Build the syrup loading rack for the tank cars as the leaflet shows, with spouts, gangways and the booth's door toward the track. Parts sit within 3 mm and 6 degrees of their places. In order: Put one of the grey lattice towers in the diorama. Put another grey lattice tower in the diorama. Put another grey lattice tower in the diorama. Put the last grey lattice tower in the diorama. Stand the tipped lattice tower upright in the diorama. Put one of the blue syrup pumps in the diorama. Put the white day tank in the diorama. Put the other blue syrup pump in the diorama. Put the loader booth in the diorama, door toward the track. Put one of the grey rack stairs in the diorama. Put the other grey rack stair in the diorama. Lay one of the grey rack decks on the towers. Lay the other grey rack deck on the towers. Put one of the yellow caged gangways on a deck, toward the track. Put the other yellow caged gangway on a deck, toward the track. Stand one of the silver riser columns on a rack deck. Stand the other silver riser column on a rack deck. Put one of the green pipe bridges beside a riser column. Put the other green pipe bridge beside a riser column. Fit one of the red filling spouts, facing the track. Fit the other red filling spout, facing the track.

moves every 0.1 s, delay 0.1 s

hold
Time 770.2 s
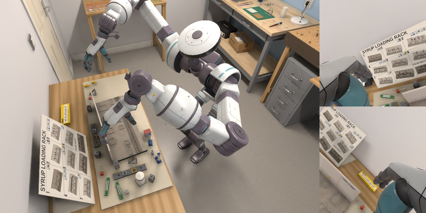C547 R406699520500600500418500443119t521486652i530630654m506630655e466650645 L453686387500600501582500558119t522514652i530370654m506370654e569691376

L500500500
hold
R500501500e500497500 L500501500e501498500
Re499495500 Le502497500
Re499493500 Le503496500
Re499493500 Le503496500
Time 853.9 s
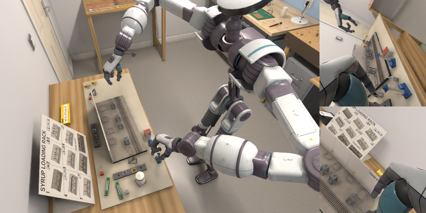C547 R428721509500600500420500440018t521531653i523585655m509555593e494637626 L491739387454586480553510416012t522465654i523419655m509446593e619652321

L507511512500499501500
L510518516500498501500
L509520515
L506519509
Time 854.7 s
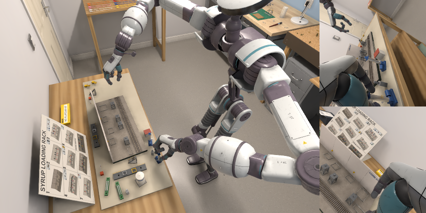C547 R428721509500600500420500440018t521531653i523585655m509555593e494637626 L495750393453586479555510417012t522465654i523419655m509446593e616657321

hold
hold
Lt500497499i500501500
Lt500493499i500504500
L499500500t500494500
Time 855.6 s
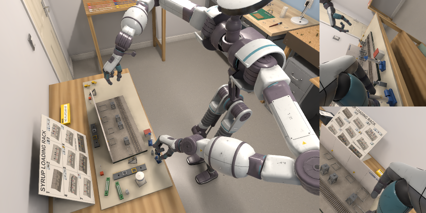C547 R428721509500600500420500440018t521531653i523585655m509555593e494637626 L495750393453586480555510417002t522458653i524425655m509446593e616657321

Lt499496500i500504500
Lt500499499i500501499
Lt501496498i501505498m500500498
Lt501493498i501506498m500501496
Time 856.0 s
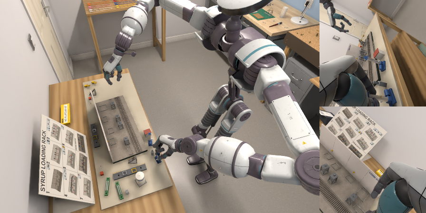C547 R428721509500600500420500440018t521531653i523585655m509555593e494637626 L495750393453586480555510417000t521456653i524427655m509446593e616657321

hold
Lm500500496
Lm500500496
Li501506498m500500496
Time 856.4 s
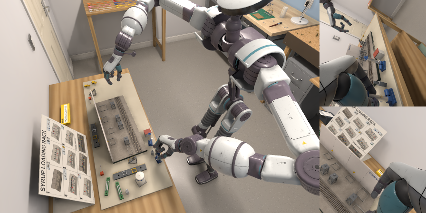C547 R428721509500600500420500440018t521531653i523585655m509555593e494637626 L495750393453586480555510417000t521455653i524427655m509446588e616657321

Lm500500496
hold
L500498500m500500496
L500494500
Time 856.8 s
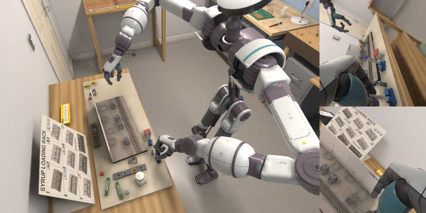C547 R428721509500600500420500440018t521531653i523585655m509555593e494637626 L495750393453586480555510417000t521455653i524428654m509446584e616657321

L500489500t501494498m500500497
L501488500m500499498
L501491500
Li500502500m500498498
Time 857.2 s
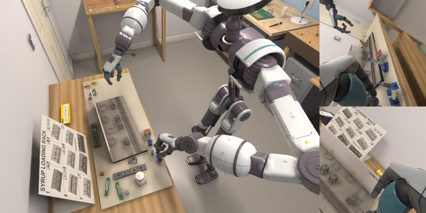C547 R428721509500600500420500440018t521531653i523585655m509555593e494637626 L495746393453586480555510417000t522451652i525432653m509445580e618656321

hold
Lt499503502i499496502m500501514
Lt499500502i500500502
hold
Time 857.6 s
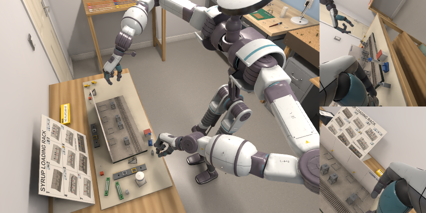C547 R428721509500600500420500440018t521531653i523585655m509555593e494637626 L495746393453586480555510417000t522452653i524430655m509446586e618656321

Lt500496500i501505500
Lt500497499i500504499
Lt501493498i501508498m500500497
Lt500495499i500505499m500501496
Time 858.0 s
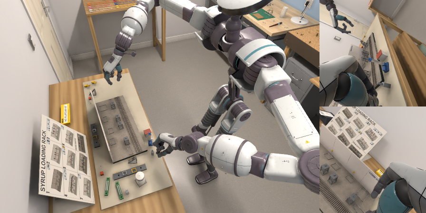C547 R428721509500600500420500440018t521531653i523585655m509555593e494637626 L495746393453586480555510417000t521450653i525433655m509446593e618656321

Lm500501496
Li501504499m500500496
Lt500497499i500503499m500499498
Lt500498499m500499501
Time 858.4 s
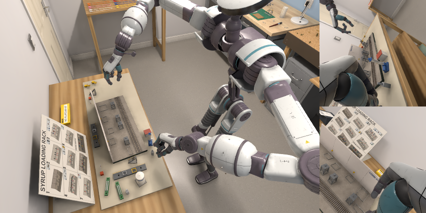C547 R428721509500600500420500440018t521531653i523585655m509555593e494637626 L495746393453586480555510417000t521450654i525434656m509446588e618656321

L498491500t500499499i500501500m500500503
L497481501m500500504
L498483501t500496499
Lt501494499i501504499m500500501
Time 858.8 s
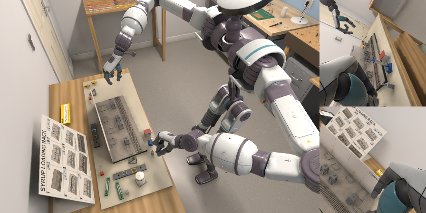C547 R428720509500600500420500440018t521531653i523585655m509555593e494637626 L494741393453586480555510417000t521451653i525434656m509446591e619655321

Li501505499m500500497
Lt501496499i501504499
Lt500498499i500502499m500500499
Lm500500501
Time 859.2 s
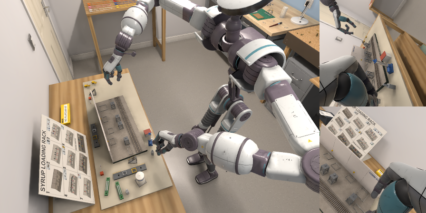C547 R428721509500600500420500440018t521531653i523585655m509555593e494637626 L494741393453586480555510417000t521450654i525434656m509446589e619655321

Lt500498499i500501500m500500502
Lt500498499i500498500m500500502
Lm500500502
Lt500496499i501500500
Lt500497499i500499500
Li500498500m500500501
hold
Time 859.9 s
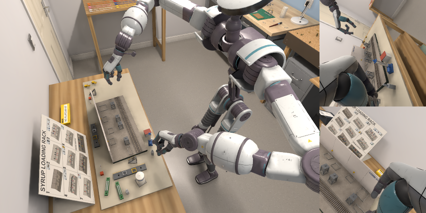C547 R428721509500600500420500440018t521531653i523585655m509555593e494637626 L494741393453586480555510417000t521453654i526437655m509446592e619655321

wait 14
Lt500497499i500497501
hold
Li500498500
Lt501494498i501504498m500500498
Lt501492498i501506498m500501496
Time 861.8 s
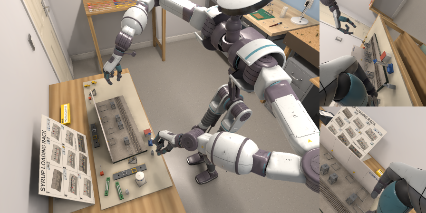C547 R428721509500600500420500440018t521531653i523585655m509555593e494637626 L494741393453586480555510417000t521452653i526435655m509446592e619655321

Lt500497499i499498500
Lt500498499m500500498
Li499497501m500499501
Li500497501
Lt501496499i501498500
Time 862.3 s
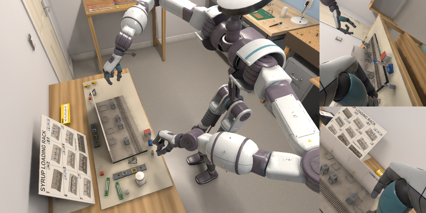C547 R428721509500600500420500440018t521531653i523585655m509555593e494637626 L494741393453586480555510417000t520453653i526436655m509446589e619655321

Lt501496499i501502499m500500499
L501496500t500499500i500499500
L503488499499499499500t500508500i499488501m500500501
L509483495498497497500t500520500i498477502m500500503
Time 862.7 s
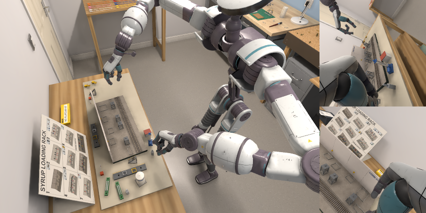C547 R428721509500600500420500440018t521531653i523585655m509555593e494637626 L494740393453586480555510417000t520452653i526437655m509446589e619655321

L517484491496494494500t500522500i497481500m500500504
L527489485494492490500t500515500i497484499
L534494482492489487500t501506500
L539497478491487485500t501501500i499496499
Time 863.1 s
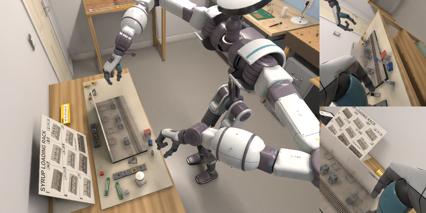C547 R428721509500600500420500440018t521531653i523585655m509555593e494637626 L501734389461588472561502421022t520473653i523414656m509446593e626653322

L542499476490486483500
L545501475490485482500t500499500
L546502474491485481500
L545503474492485481500i500501500
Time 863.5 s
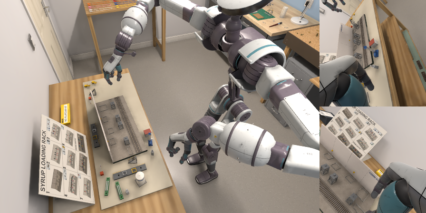C547 R428721509500600500420500440018t521531653i523585655m509555593e494637626 L518734379487589456572478434025t521474653i523411655m509446593e634654323

L542503474493485481500t500499500
L539504476494486482500
L536504478495488483500
L533504480496489484500
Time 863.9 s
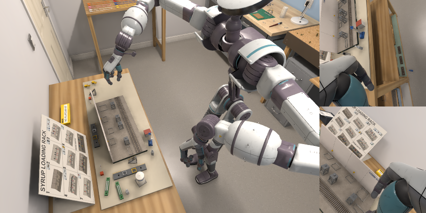C547 R428721509500600500420500440018t521531653i523585655m509555593e494637626 L537735368517584448575455452024t521473653i523411655m509446593e640654325

L529503481497489486500
L526503483497490487500
L524503485498492489500
L517502489499494491500
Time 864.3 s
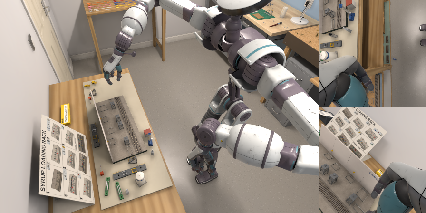C547 R428721509500600500420500440018t521531653i523585655m509555593e494637626 L550736360539576449571439464024t521473653i523411655m509446593e642654325

L509501494
L502500498499499498500
hold
hold
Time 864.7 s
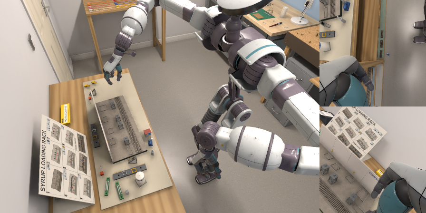C547 R428721509500600500420500440018t521531653i523585655m509555593e494637626 L555736357548572450568434469024t521473653i523411655m509446593e643654325

hold
hold
L499501500 B499500499
L498501500 B498501499
L498500500 B496502499
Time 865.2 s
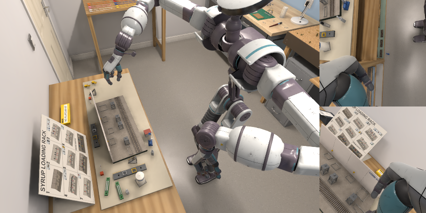C547 R428721509500600500420500440018t521531653i523585655m509555593e495637626 L555736357548572450568433469024t521473653i523411655m509446593e642654325

L498499500 B495502498
L497500499500499500500 B495502498
L496500499 B494502497
L495500499 B493502497
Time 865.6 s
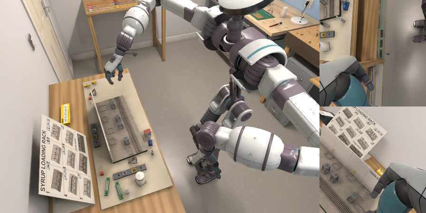C547 R430720510500600500420500440018t521531653i523585655m509555593e497637627 L555736357548572450568433469024t521473653i523411655m509446593e642654325

L495500499 B492503496
L495500499500499501500 B492503496
L495500499 B491504496
L494500499500499500500 B490504496
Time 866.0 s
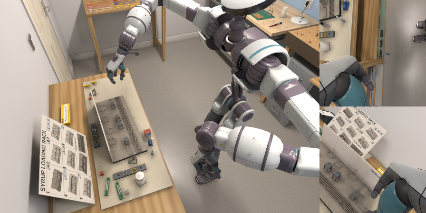C547 R433721511500600500419500441018t521531653i523585655m509555593e502637628 L554736358548572450568433469024t521473653i523411655m509446593e642654323

L493500499500499500500 B489505495
L492500499500499500500 B488504494
L492500499500499500500 B487505494
L492500499500499500500 B486505494
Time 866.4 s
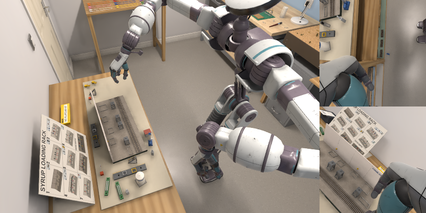C547 R438721513500600500419500442018t521531653i523585655m509555593e508637629 L555736357548572450568433469024t521473653i523411655m509446593e641654322

L492500499500498500500 B486505494
L492500498 B486505494
L491500498500499500500 B485506494
L490500498500499500500 B485506493
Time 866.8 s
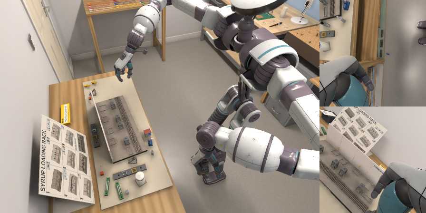C547 R444720515500600500418500443018t521531653i523585655m509555593e516637630 L555736358548572450568433469024t521473653i523411655m509446593e640653320

L490500498500498500500e488496498 B484506493
L490500499e488495498 B484506492
L489499499 B483507493
L491500499500499500500 B483507492
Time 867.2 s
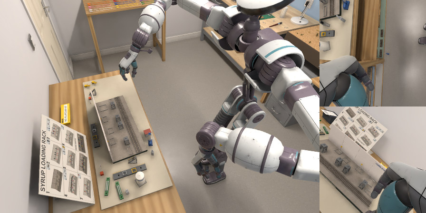C547 R452720518500600500416500445018t521531653i523585655m509555593e526637631 L555736357548572450568433469024t521473653i523411655m509446593e639652319

L490500498500498500500 B483507493
L490501498500498500500 B483506492
L489500498500498500500 B483507492
L488500498 B482507492
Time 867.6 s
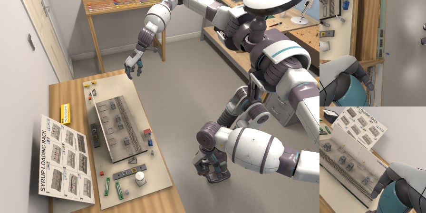C547 R460720520500600500415500447018t521531653i523585655m509555593e536637632 L555736357548572450568433469024t521473653i523411655m509446593e638651317

L489499498500499501500 B482507492
L490500498500498501500 B482506492
L490500498500498500500 B483507492
L489500499 B483507492
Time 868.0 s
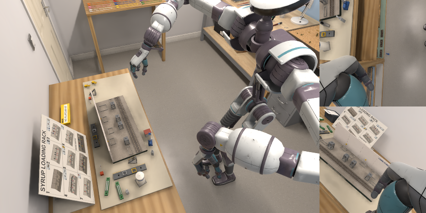C547 R468721523500600500414500449018t521531653i523585655m509555593e547637633 L556736357548572450568434469024t521473653i523411655m509446593e638651316

L488500498500499500500 B483507493
L489500498500498500500 B483506493
L490500498 B484506493
L491500499500499500500 B484506492
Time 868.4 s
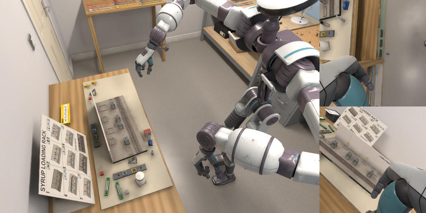C547 R476721525500600500413500451018t521531653i523585655m509555593e557637633 L556736357548572450568433469024t521473653i523411655m509446593e637650315

L490500499500499501500 B484506493
L490500498500498501500 B484506493
L491500498 B485506493
L491500499500499500500 B486506493
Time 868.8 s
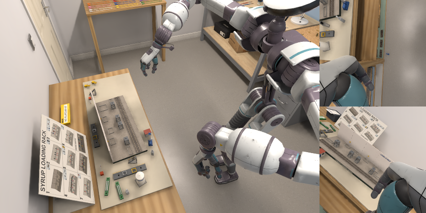C547 R483721528500600500412500452018t521531653i523585655m509555593e567637634 L556736358548572450568434469024t521473653i523411655m509446593e637650314

L491501499500499500500 B486505494
L491501498 B487505494
L492500498500499500500 B487505495
L493499499500499500500e492496502 B488505495
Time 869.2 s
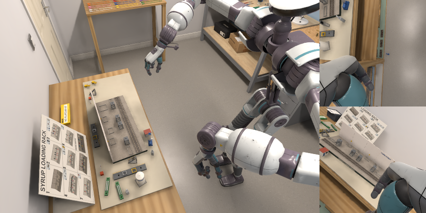C547 R490721529500600500411500454018t521531653i523585655m509555593e575637634 L556737357548572450568434469024t521473653i523411655m509446593e636650314

L494500499 B489504495
L494500499500499500500 B490504495
L494501500500499500500 B491504496
L494500500 B491503496
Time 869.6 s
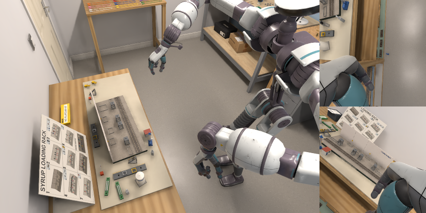C547 R496720530500600500411500455018t521531653i523585655m509555593e582636634 L556736357548572450568433469024t521473653i523411655m509446593e636649313

L495500499500499500500 B492503496
L495500499 B493502497
L496500500 B494502498
L496500499 B495502498
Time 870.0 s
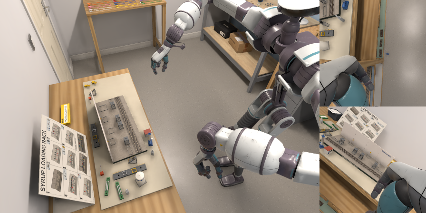C547 R499720531500600500410500456018t521531653i523585655m509555593e587636634 L556736358548572450568433469024t521473653i523411655m509446593e636649313

L497500500 B496502498
L498500499 B497501498
L499500500 B498501499
L499500500
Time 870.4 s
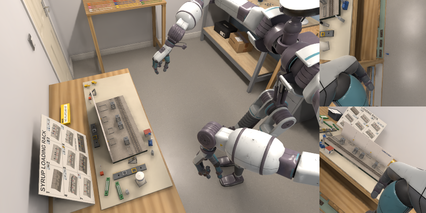C547 R501721532500600500410500457018t521531653i523585655m509555593e590636634 L556736357548572450568433469024t521473653i523411655m509446593e636649313

hold
L500501500500499500500
L500500500
hold
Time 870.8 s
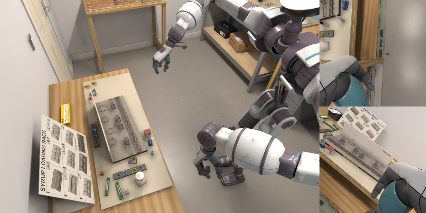C547 R501721532500600500410500457018t521531653i523585655m509555593e590636634 L556736357548572450568433469024t521473653i523411655m509446593e636649313

hold
hold
hold
hold
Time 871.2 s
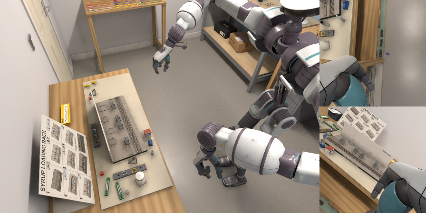C547 R502721532500600500410500457018t521531653i523585655m509555593e590636634 L556736357548572450568433469024t521473653i523411655m509446593e636649313

R500503500e500506501 L500503500
R500507500e499515503 L501507500e500512499
R501513500500500499500e498525504 L501512500500500499500e500521498
R500517500e498532505 L501515500e500527497
R499516500e498534506 L499515500e500527497
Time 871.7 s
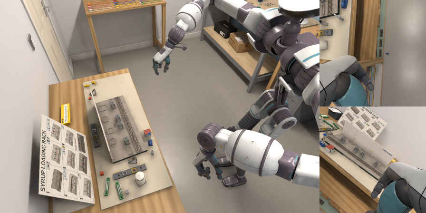C547 R502724532501600500410501457018t521531653i523585655m509555593e589642634 L557739357549572451568433469024t521473653i523411655m509446593e636653313

R500521500500500499500e498538506 L501520501500500499500e500531496
R501523500e498541506 L501522500e500534497
R500523500e499539505 L500523500e500532497
R501527501e498539504 L500527500e499533497
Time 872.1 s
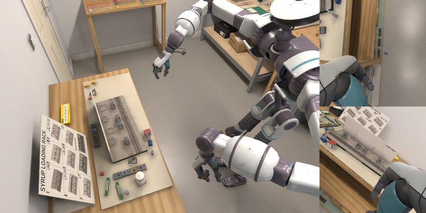C547 R502732532502600500410502457018t521531653i523585655m509555593e589657637 L557747358550571451567432469024t521473653i523411655m509446593e636665311

R500526500e498540504 L500527500e500534497
R499524500e499539503 L500524500e501533498
R500519500e499531502 L500519500e501527498
R500518500e499527502 L500518500e500524498
